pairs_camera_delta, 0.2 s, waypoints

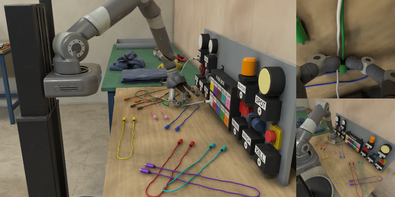R 186 30 1672, 29 95 14, 65 -30 70, 7, tips 0 -21 156, 30 124 158, 0 10 161, -30 124 157. Base. Camera 573, -1 -95 -32

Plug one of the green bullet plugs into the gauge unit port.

position x=+0 y=+3 z=+3 rotation rx=-0.4 ry=+0.0 rz=+0.3 grip=-7 thumb thumb_x=+0 thumb_y=+11 thumb_z=-3 index index_x=+0 index_y=-8 index_z=+6 middle middle_x=+0 middle_y=-15 middle_z=-10 ring ring_x=+0 ring_y=-8 ring_z=+6 | base forward=+0 left=+0 turn_left=+0.0
